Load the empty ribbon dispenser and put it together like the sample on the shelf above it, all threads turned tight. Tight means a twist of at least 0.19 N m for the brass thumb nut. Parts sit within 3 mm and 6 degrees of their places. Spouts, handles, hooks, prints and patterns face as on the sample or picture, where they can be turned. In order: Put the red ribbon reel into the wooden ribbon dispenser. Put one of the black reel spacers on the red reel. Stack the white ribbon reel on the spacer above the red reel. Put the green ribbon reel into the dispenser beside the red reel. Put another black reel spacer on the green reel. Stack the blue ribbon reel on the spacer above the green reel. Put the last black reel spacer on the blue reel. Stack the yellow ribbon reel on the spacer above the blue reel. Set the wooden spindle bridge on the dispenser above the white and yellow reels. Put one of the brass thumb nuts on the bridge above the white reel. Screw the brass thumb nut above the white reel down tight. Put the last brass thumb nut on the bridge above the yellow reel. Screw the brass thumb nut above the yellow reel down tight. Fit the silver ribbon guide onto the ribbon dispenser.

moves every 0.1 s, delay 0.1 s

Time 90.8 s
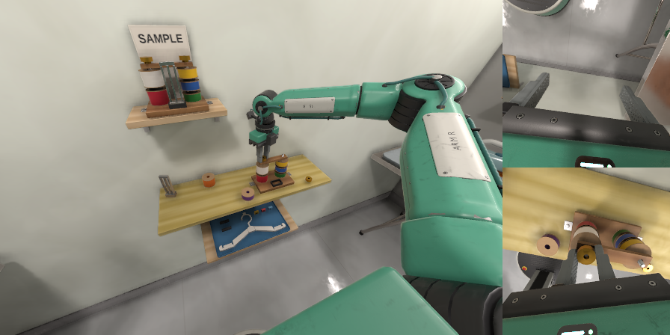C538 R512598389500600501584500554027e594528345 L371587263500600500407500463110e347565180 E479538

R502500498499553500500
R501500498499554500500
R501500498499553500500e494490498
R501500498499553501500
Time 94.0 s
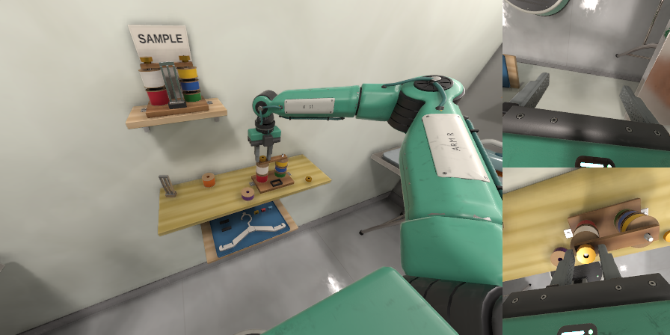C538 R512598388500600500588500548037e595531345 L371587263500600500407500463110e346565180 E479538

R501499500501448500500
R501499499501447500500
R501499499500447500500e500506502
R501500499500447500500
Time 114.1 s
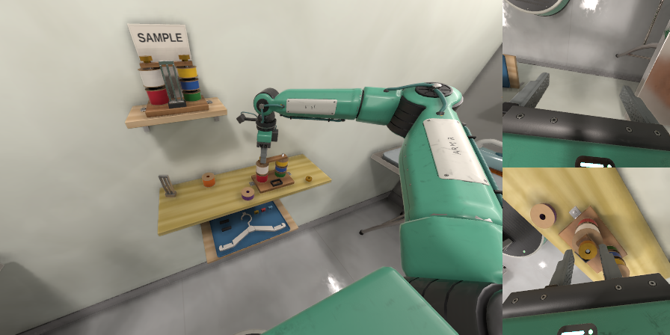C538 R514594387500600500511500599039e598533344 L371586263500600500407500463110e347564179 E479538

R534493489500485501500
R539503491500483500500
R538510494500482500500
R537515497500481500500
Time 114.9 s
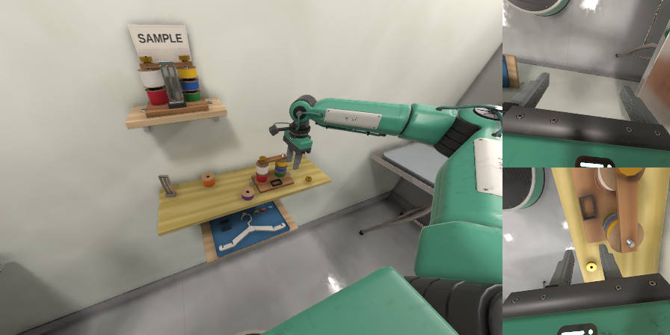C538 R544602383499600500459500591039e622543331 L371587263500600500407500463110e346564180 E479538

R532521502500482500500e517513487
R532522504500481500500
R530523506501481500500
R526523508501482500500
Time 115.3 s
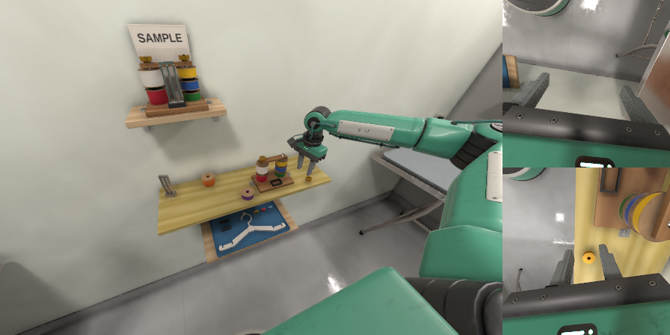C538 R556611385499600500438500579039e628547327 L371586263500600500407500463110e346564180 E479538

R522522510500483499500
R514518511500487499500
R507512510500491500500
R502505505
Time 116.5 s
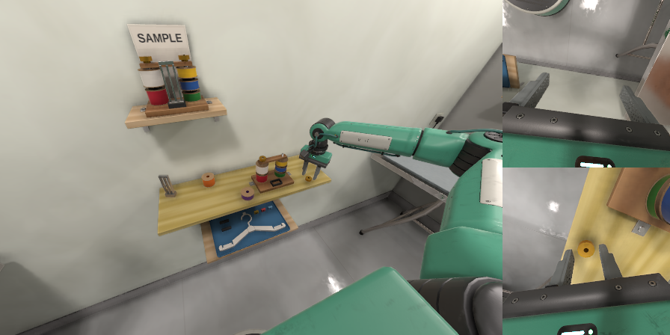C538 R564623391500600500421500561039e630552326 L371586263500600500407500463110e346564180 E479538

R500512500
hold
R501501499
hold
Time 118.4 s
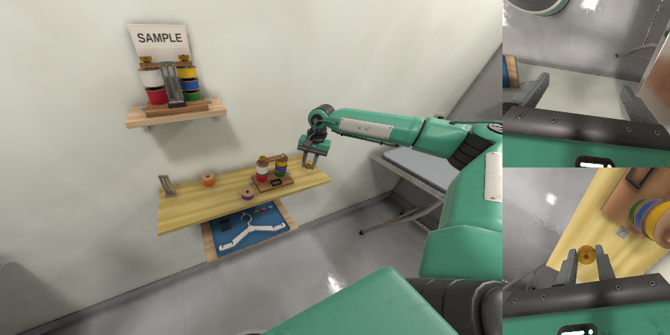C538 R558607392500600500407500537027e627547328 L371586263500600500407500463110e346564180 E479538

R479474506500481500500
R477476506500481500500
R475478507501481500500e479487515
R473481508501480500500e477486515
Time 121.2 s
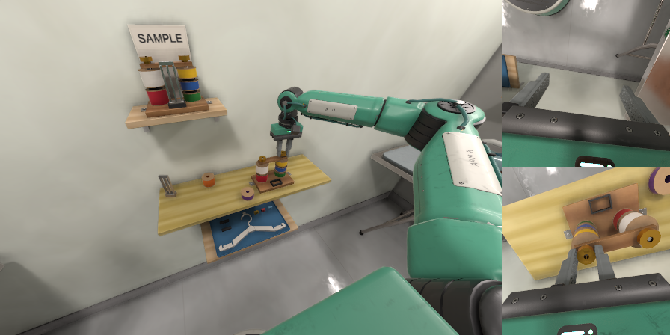C538 R533598397500600500403500477027e609541341 L371587263500600500407500463110e346564180 E479538

R501502500500555500500
R501502500499555500500e498496500
R501502500499556500500
R501502500499556500500
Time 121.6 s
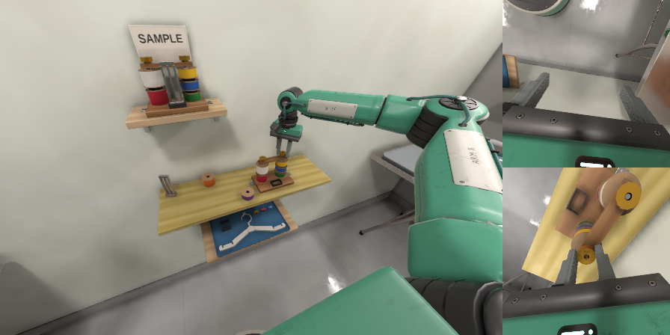C538 R533598397499600500421499562027e608538341 L371587264500600500407500463110e346564180 E479538

R502502500499557500500
R502502499499556500500e497494500
R502502499499555499500
R502502499499556499500
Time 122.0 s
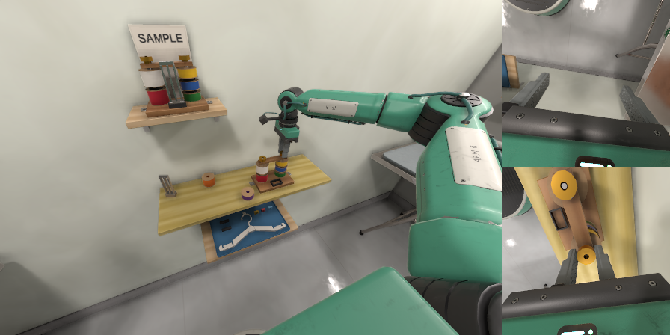C538 R533597397499600501492499600027e608536340 L371586263500600500407500463110e346564180 E479538

R502502499499557500500
R502502499499556500500e497494500
R502502498498556500500
R502502498498556500500
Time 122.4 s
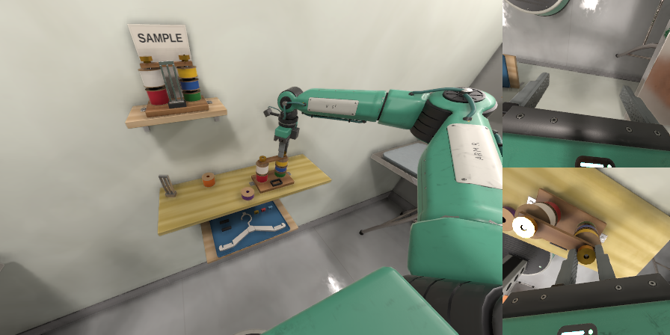C538 R533597397500600501560499580027e608535340 L371586263500600500407500463110e346564180 E479538

R501502498498557500500e496495501
R501502498499557500500
R501502498499556500500
R501502498498555500500e496494500
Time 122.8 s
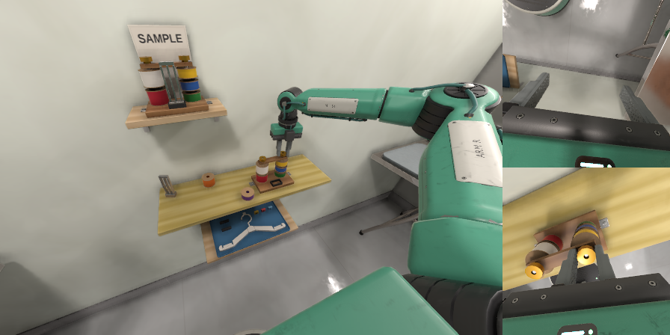C538 R533598397500600501600500509027e607533340 L371587263500600500407500463110e346564180 E479538

R501502498499556500500
R501502498499556500500
R500502498499556500500
R500502498499556500500e499503502
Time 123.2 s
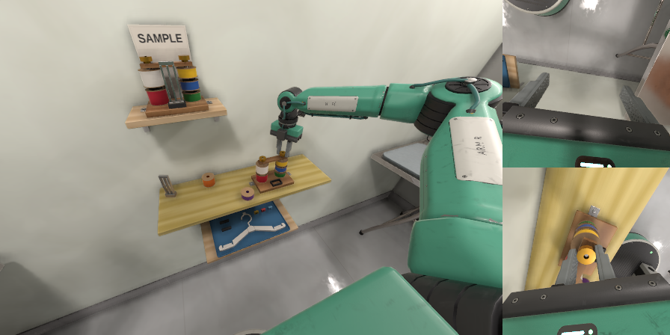C538 R533598397500600501568500426027e606529339 L371587263500600500407500463110e346564180 E479538

R500502498499557500500
R500502498499556500500
R500502498499555501500
R500502498499552501500e496494500
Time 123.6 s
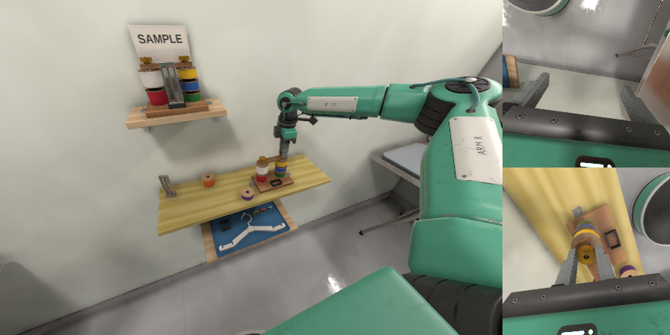C538 R533598397500600501501501400027e606530339 L371587263500600500407500463110e346564180 E479538

R500502499499533500500
R500502499499512500500
hold
hold
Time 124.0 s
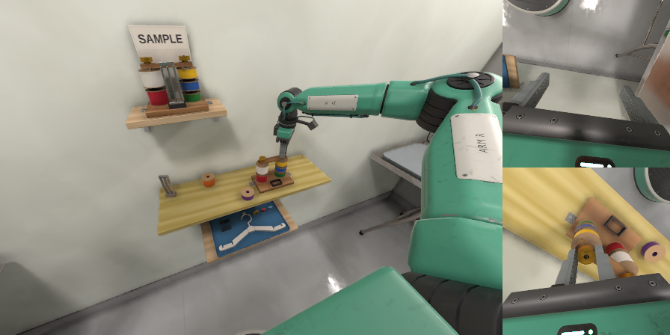C538 R533598397500600501463501407027e605528339 L371587264500600500407500463110e346564180 E479538

R500502499499500501510
hold
hold
hold
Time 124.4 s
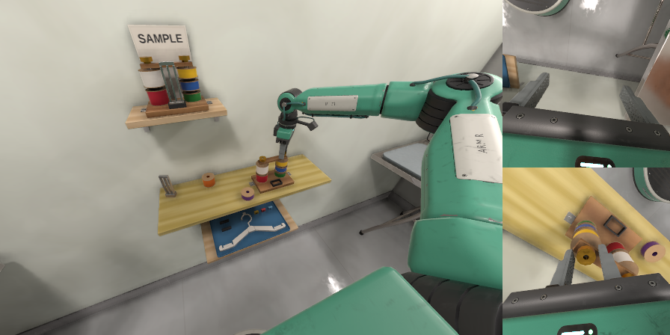C538 R533599397499600500463500407037e605528339 L371587263500600500407500463110e346564179 E479538

R501498498500497500500
R501499499500479500500
R501499499501459500500
R501500499501449500500
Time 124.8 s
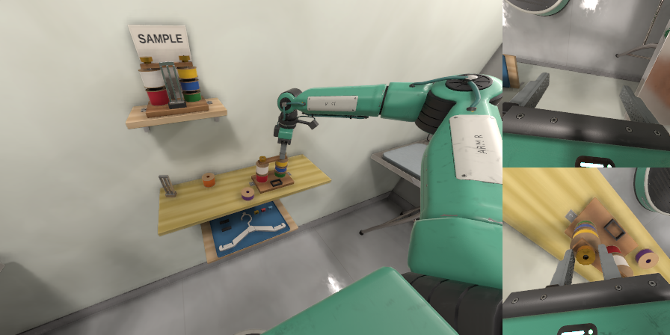C538 R533599397500600500483500401037e606529339 L371587263500600500407500463110e346564180 E479538

R501500499500447500500e500506502
R501499499500447500500
R500499499501447501500
R500499499501448501500e500505502
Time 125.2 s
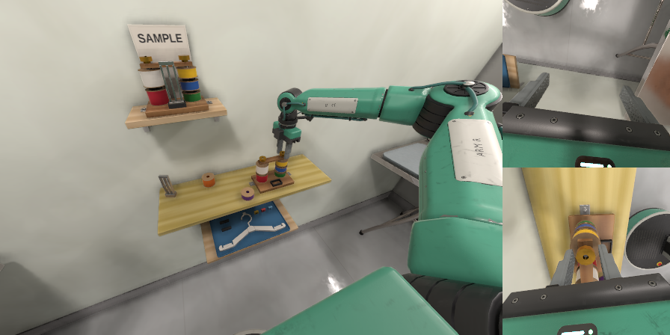C538 R533598397500600500565500424037e607533340 L371587263500600500407500463110e346564180 E479538

R501499500500447500500
R501499500500447500500
R501500499501448500500
R501499499501448501500e500504501
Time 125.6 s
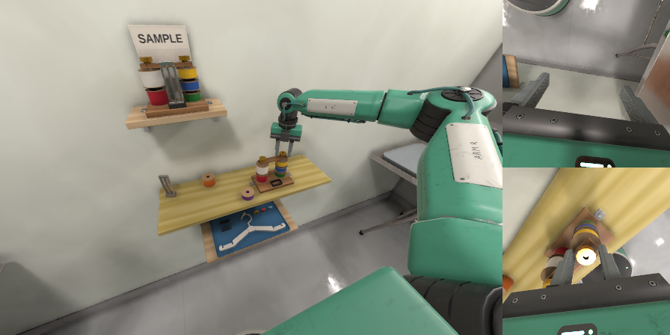C538 R533599397500600500599500483037e607534340 L371587263500600500407500463110e346564180 E479538

R501499499500447501500
R501499499500447500500
R501500499501447500500e499504502
R500499499501448501500
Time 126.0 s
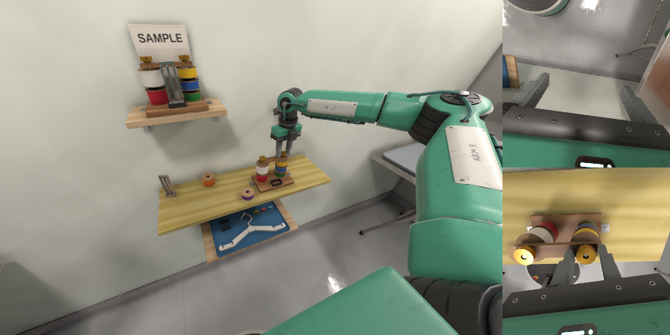C538 R533599397500600500576500565037e608537340 L371586263500600500407500463110e346564180 E479538

R500499499500447501500
R501500499500447500500
R501499500501448500500e500504501
R501499499501448501500
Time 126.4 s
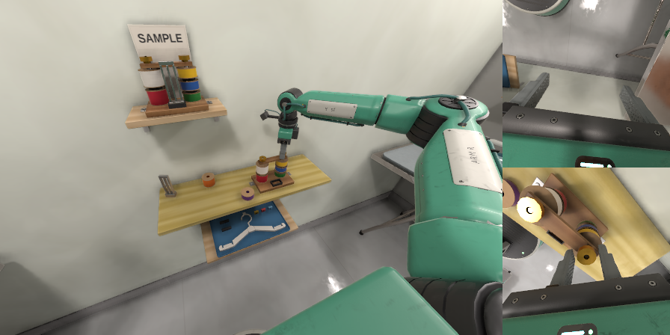C538 R533599397500600500508500600037e608539341 L371587263500600500407500463110e346564180 E479538

R501499499500447501500e499502501
R501500499500447500500
R500499499501448500500
R500499499501448500500
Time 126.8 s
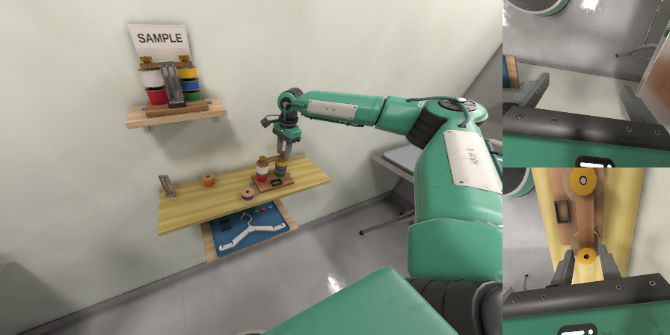C538 R533598397500600500435500576037e609541341 L371586263500600500407500463110e346564180 E479538

R501499499500447500500e498503502
R501500499500447500500
R500499499500447500500
R501499499501447500500e499502501
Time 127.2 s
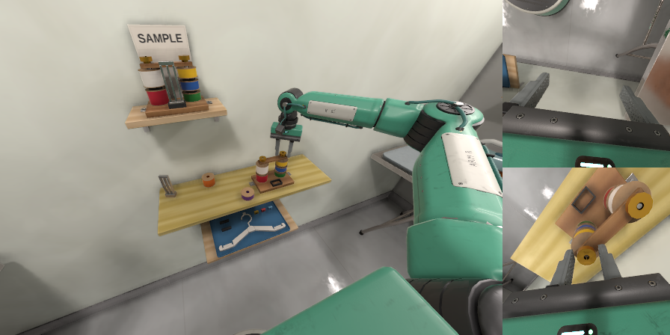C538 R533598397500600500400500508037e609542341 L371587263500600500407500463110e346564180 E479538

R501499500501451501500
R501499499500469500500
hold
hold
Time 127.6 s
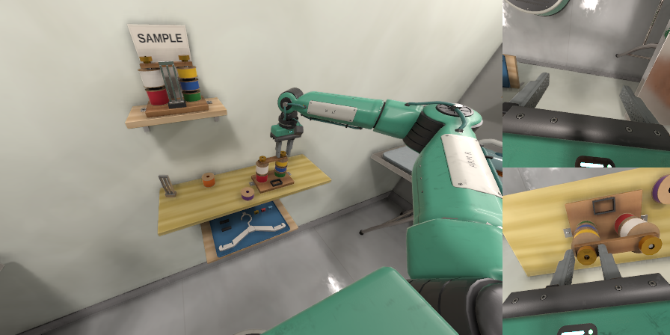C538 R533598397500600500408500461037e609543341 L371586263500600500407500463110e346564180 E479538

hold
R500498499500500500485
R500497499500504501500
R500497499500522500500
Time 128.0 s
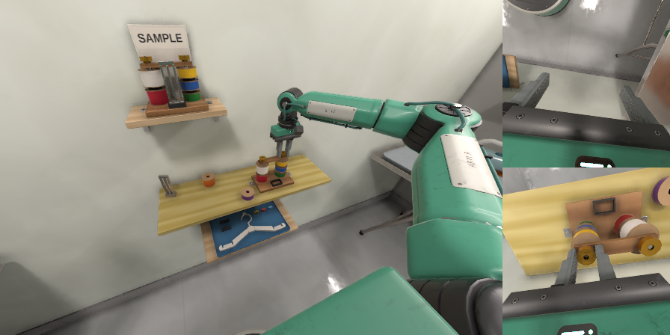C538 R533598397500600500407500463027e609543341 L371586263500600500407500463110e346564180 E479538

R500497499500541500500e498495500
R500497499500551500494
R500497499500552500500
R500497499500552500500e498495500
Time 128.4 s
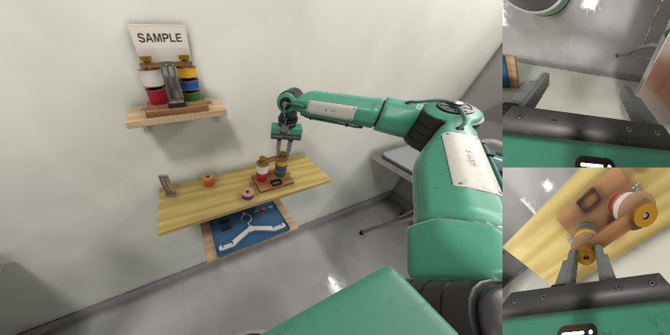C539 R533598397500600500405500530027e609541341 L371586263500600500407500463110e346564179 E479538

R501497499500553500500
R501497499500553500500
R501497499500553500500e498495500
R501497499499553500500
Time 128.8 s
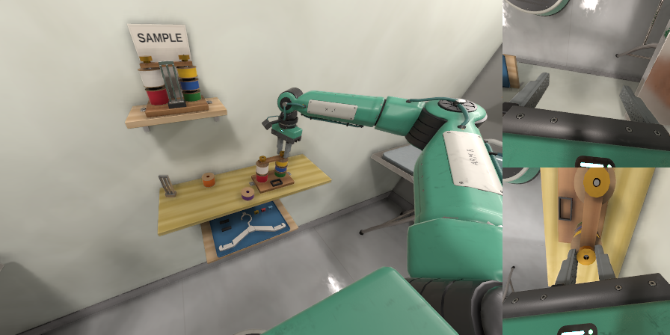C539 R533598397500600500454499589027e609540341 L371586263500600500407500463110e346564179 E479538

R501497498499553500500
R501497498499553500500
R501497498499553500500e497493500
R501497498499553500500
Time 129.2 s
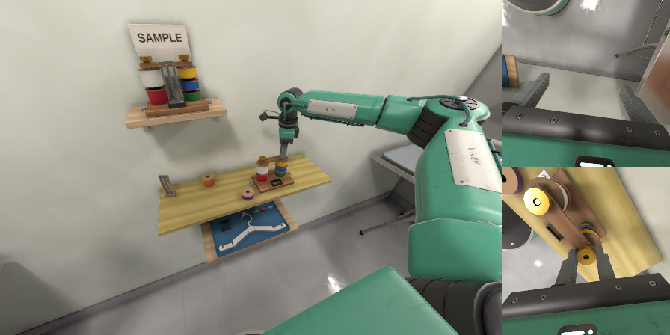C539 R533598397499600501521500598027e609539340 L371586263500600500407500463110e346564179 E479538

R501497498499553500500
R501497498499553500500
R501497498499553500500e495493501
R501497498499552500500
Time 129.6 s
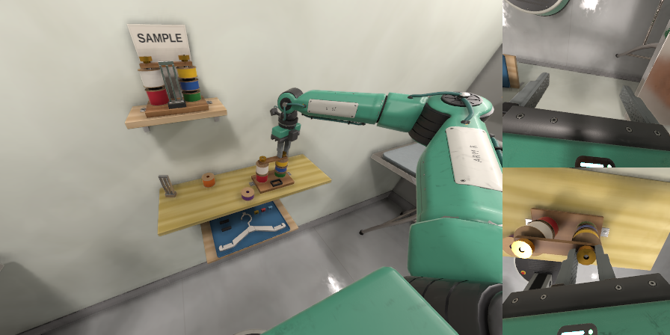C539 R533598397500600501589500546027e608536340 L371587263500600500407500463110e346565179 E479538

R500497497499552500500
R500497497498553500500
R500497497499553501500e496493500
R500497497499553500500
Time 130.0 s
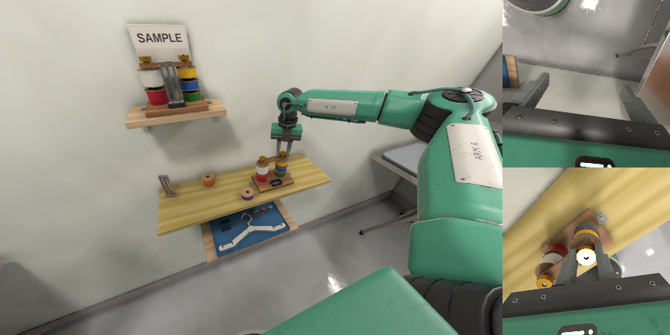C539 R533598397500600500595500470027e607534339 L371586263500600500407500463110e346564179 E479538

R500497497499553500500
R500497497499552500500
R500498498499552500500e496493500
R500498498499552500500
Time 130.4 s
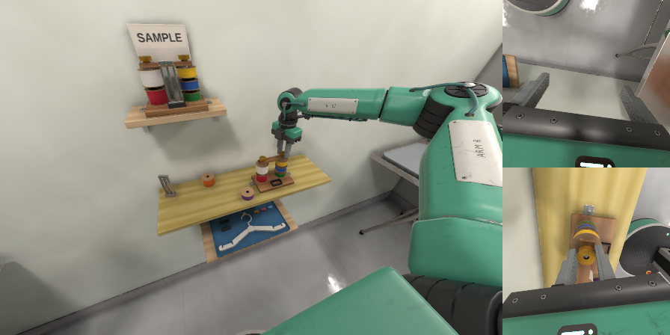C539 R533598397500600501546501411027e606531339 L371586263500600500407500463110e346564179 E479538

R500498498499553500500
R500498498499553500500e495492500
R499498498499549500500
R499498498499531500500
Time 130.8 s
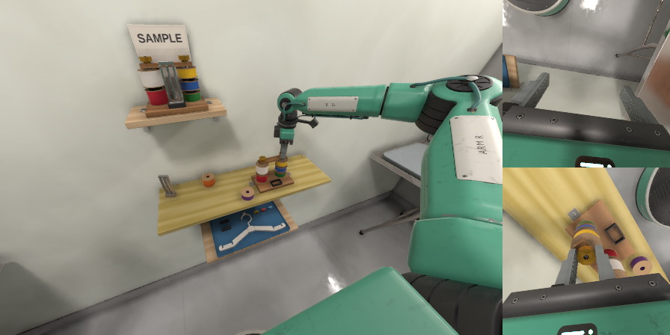C539 R533599397500600501480501402027e606529339 L371587263500600500407500463110e346565179 E479538

hold
hold
R500498498499500501500
hold
R500498498499500500510
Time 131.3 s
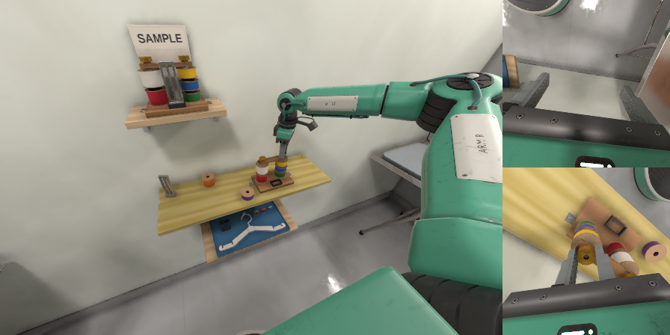C538 R533599397500600501462501408027e605528339 L371587263500600500407500463110e346565179 E479538

hold
hold
hold
R501499500500496501500
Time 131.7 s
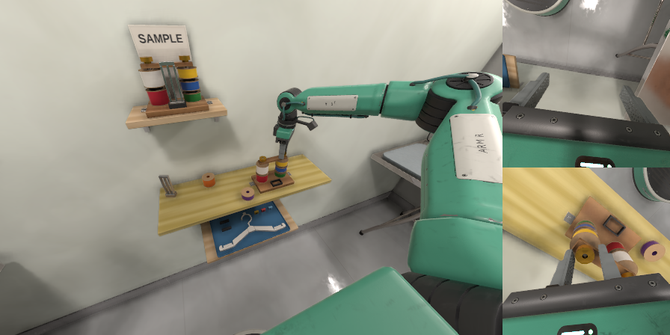C538 R533598397500600500462500408037e605528339 L371587263500600500407500463110e346565180 E479538

R501499499500478501500
R501499499500458500500
R500499499501449500500e499505502
R501500499501448500500
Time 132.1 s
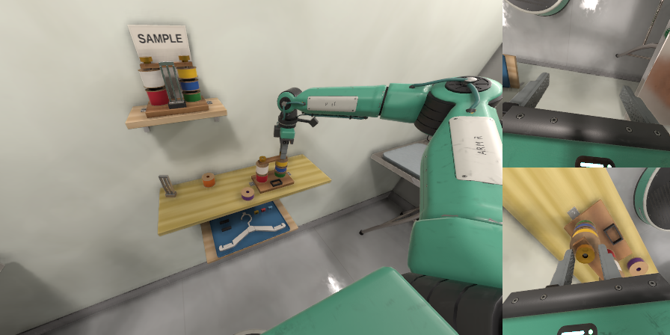C538 R532598397500600500512500401037e606530339 L371587263500600500407500463110e346564180 E479538

R501499499500448500500
R501499499500447500500
R501499500500447501500e500505502
R501500499501448501500
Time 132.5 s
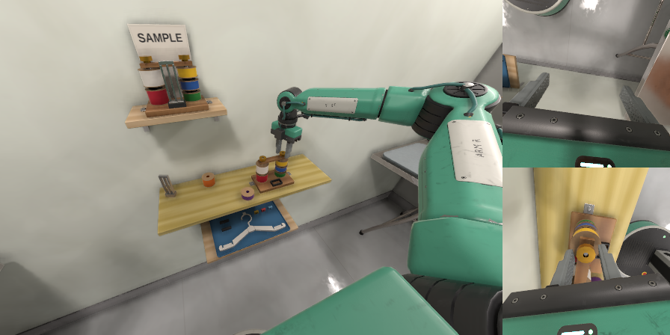C538 R533598397500600500579500439037e607533340 L371586263500600500407500463110e346564180 E479538

R501499499501448501500
R501499499501447500500
R500499500500447500500e498503502
R500499499500447500500
